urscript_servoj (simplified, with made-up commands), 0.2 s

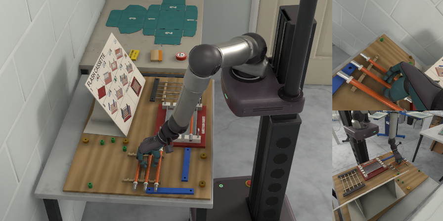R joints -50 69 -21 115 23 -27 33, 456 149 41, 0 0 -100, 99 -17 0, 18, tips 15 30 124, 24 63 125, 6 64 126, -10 40 66, -21 39 60. Torso joints 798. Base. Camera 482 1424 1345, -6 -77 -63, -100 9 -1
servoj([-0.8692, 1.2065, -0.3703, 1.9994, 0.4065, -0.4628, 0.5694])
rq_move(206)
set_thumb([0.015, 0.030, 0.124])
set_index([0.024, 0.063, 0.125])
set_middle([0.006, 0.064, 0.126])
set_ring([-0.010, 0.040, 0.066])
set_little([-0.021, 0.039, 0.060])
set_torso([0.798])
set_base([0.000, 0.000, 0.0000])

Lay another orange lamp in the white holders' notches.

servoj([-0.8683, 1.2236, -0.3662, 1.9888, 0.4115, -0.4673, 0.5706])
set_thumb([0.014, 0.030, 0.124])
set_index([0.024, 0.063, 0.126])
set_ring([-0.010, 0.041, 0.066])
